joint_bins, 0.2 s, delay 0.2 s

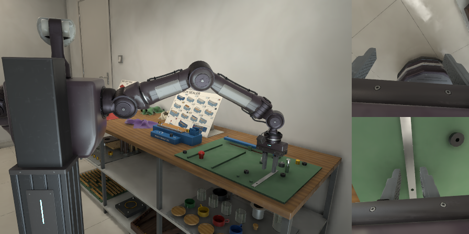R joints 17 116 -89 57 -31 55 -65, 55 -815 808, 0 0 -100, 77 64 0, 30. L joints 23 -5 7 77 -37 -103 32, 553 185 648, 0 0 -100, 0 -100 0, 110. Torso joints 578. Base. Camera -820 -362 1237, 97 -6 -23, -6 -100 2

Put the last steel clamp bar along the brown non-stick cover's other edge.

131 124 124 125 130 126 129 70 128 128 128 128 128 128 128 255 128 128 128 128
